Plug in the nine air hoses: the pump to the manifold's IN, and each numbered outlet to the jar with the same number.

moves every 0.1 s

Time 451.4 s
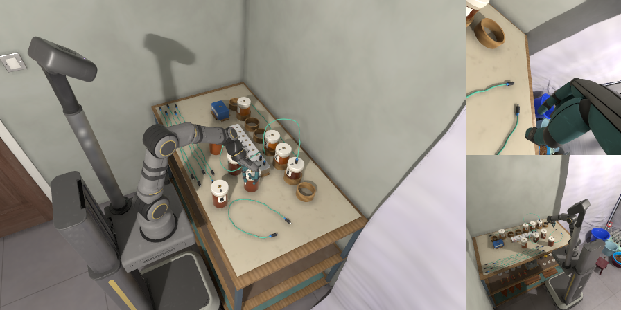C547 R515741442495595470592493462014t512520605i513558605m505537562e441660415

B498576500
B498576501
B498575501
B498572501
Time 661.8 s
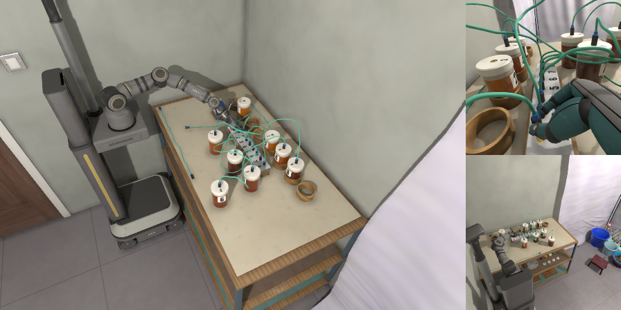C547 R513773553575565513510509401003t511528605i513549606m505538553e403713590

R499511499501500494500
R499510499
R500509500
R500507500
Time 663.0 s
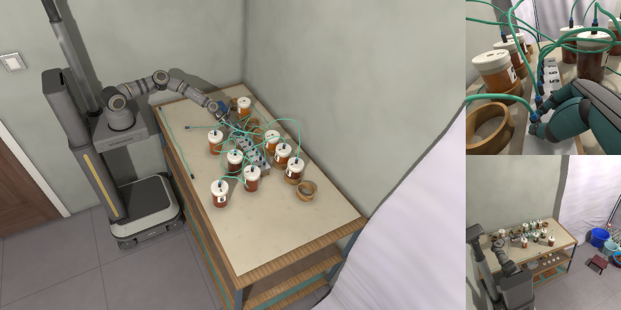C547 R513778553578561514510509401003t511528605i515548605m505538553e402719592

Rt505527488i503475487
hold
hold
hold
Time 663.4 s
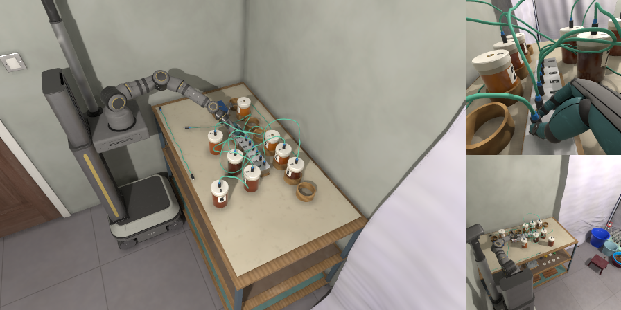C547 R513778553578561514510509401002t511528605i514548605m505538553e402718592

R500502499501500499500t506530486i506472484
R499503499501500498500t506533484i506470482
R499505499502500498500t507533483i507469481
R499507500501500498500t507534483
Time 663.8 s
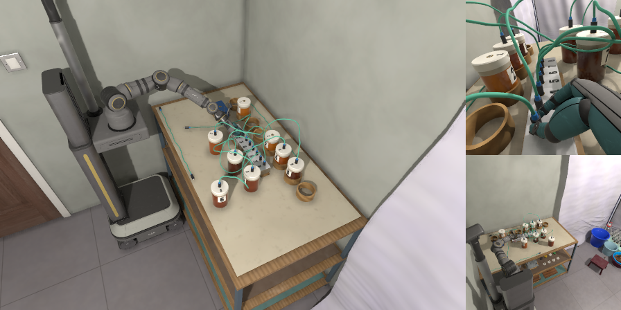C547 R513778553579559514511510401002t511528605i514548605m505538553e402719592

R500510500501500499500
R500512501
R501512501
R501511501
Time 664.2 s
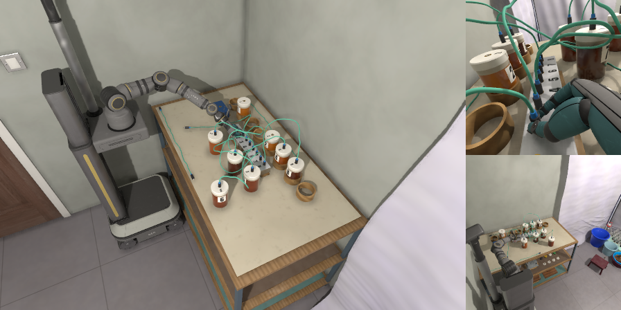C547 R513779552580558515511510401002t514528605i514548605m505538553e402721592

hold
hold
Rt503534482
hold
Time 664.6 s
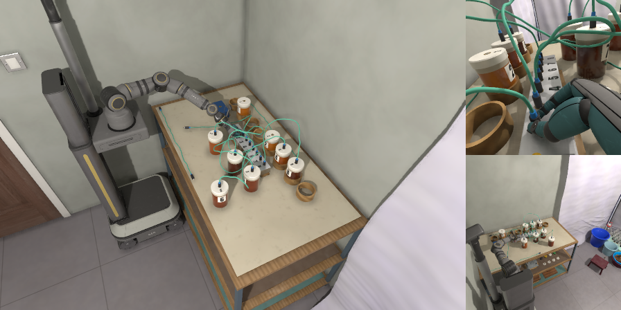C547 R513780553580558514511510401002t514528605i514548605m505538553e402721592

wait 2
R501507501t502534483
R501508501500500500500
R502509502
R502510502
R501510503
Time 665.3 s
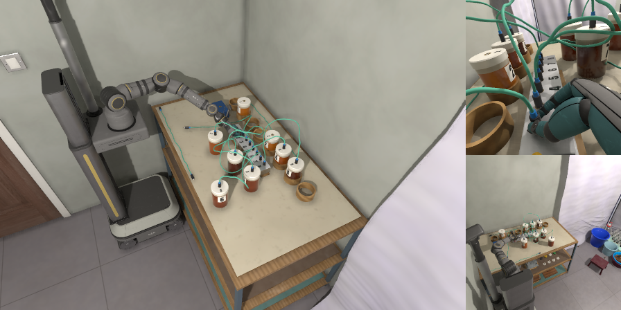C547 R513780553581557514511510401002t514528605i514548605m505538553e402722592

R500511503t503534482
R499510502
R499510501
R500509500
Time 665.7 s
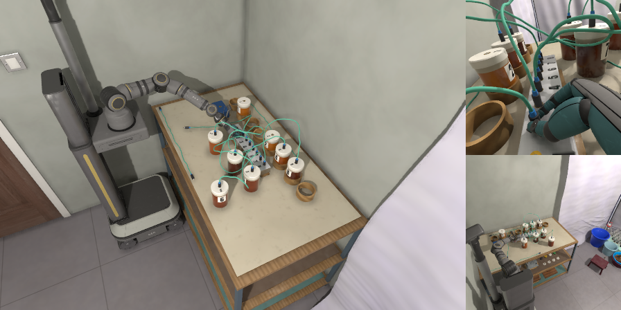C547 R512781553581557514511509401002t515528605i514548605m505538553e402722593

R501508499
R502505500
R501502501
R501500501
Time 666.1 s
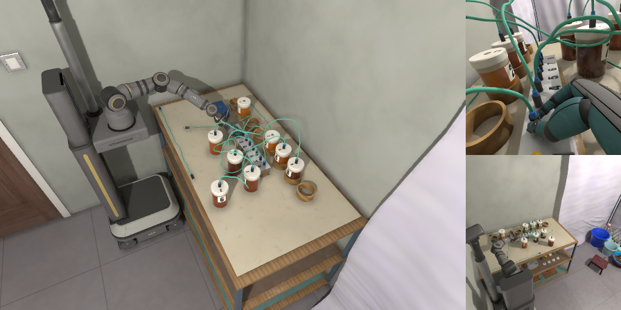C547 R512780553580558514511509401002t514528605i514548605m505538553e402722593

R501499501
R501499500
hold
Rt504531485i506472484
Rt503524490i504478490m500500499
Rt502517494i503485494
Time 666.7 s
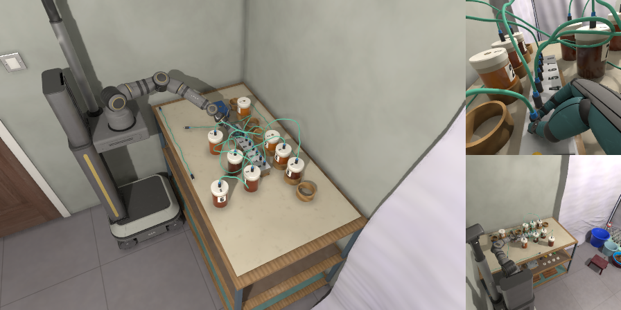C547 R513780553580558514511510401002t513528605i514548606m505538552e402721593

Ri503484494
Rt502521492i503480491
R501500500t501511497i501490497
Rt499500500i499500500
R500501500t500499500i500501500
Rt500499500i499501500
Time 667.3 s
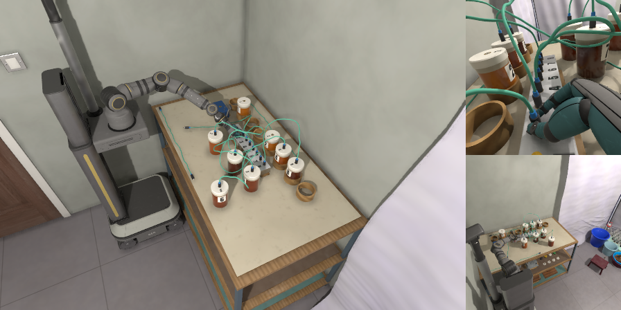C547 R513780553580558514511510401005t514527605i514550606m505538552e402721593

R498499499t500498499i499502499
R495496499t500498499i499502499
R490491498t499493499i499508499m500500502
R485486497t499494500m500499506
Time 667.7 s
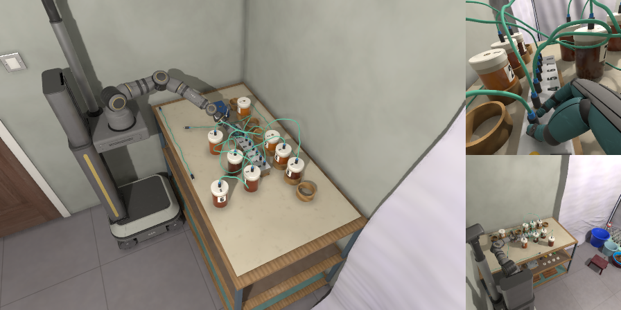C547 R511779553580558515511510401009t513524604i513553605m505538552e401719594

R480476497t499496500i499505500m500499505
R477465499m500499507
R480455500m500500505
R489448499m500500504
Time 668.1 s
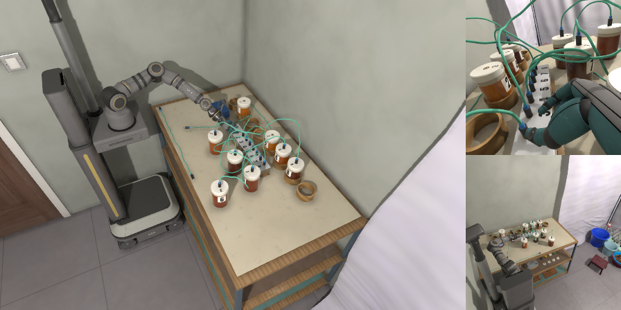C547 R504769552580558515511510401015t513520604i513558605m506536559e396708598

R498448497
R502453496m500500502
R502466497t500501500
R501481498
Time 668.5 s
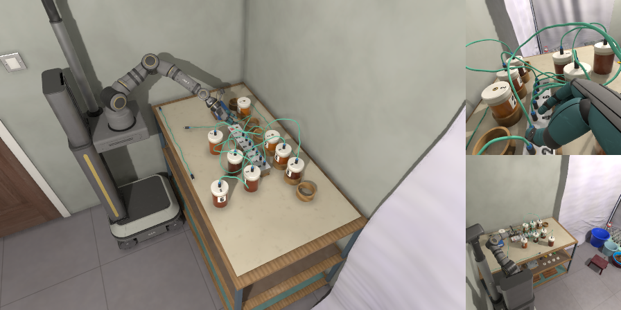C547 R503752551580558515511510401015t513520604i513558605m506536562e393696596

hold
hold
hold
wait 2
R502497507499496500500
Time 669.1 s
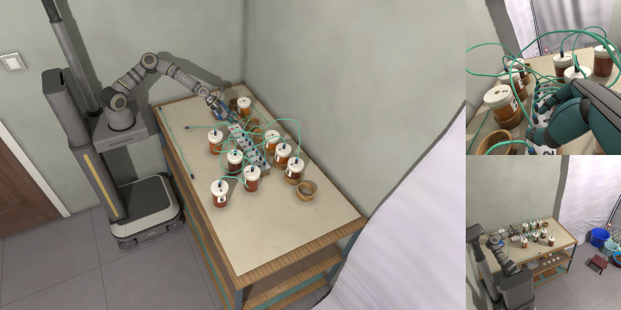C547 R503751551580558515511510401014t513521604i513558605m506537562e393695595

R504493514497492500500
R506488525495486500500
R506485532493482499500
R506484537493480498500
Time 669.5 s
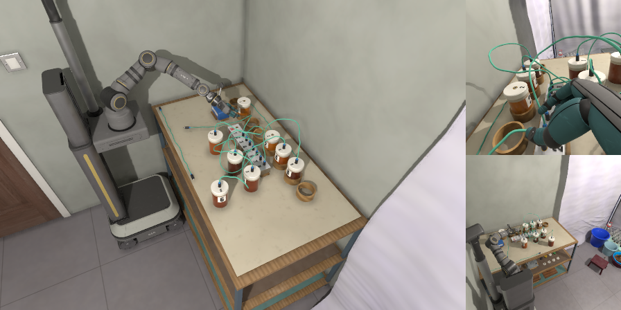C547 R505747560577559524527503404014t513521604i513558605m506537562e391692595

R505484539493479498500
R505485540493479498500
R503485540493479497500
R502485541493479496500
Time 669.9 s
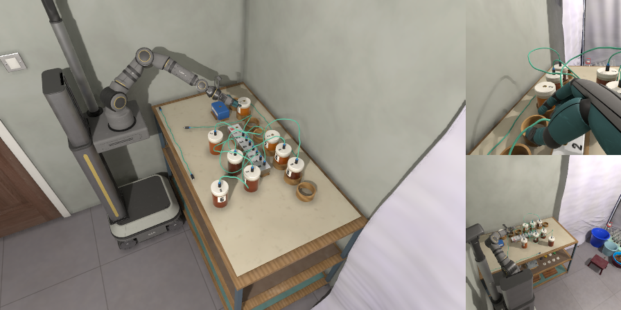C547 R506741575571560537550494414014t513521604i513558605m506537562e388687593

R500484542493479496500e493487494
R499484542494479496500e494488494
R497485542494478495500
R495485542495478495500
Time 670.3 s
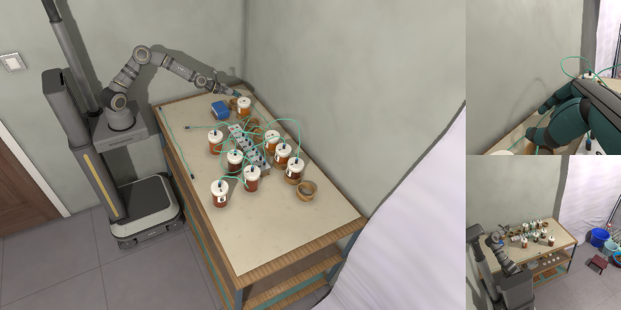C547 R506736590563559550569485430014t513521604i513558605m506537562e386683592

R493485543494479494500
R491485543495479494500
R490485544495479494500
R488484543496479494500
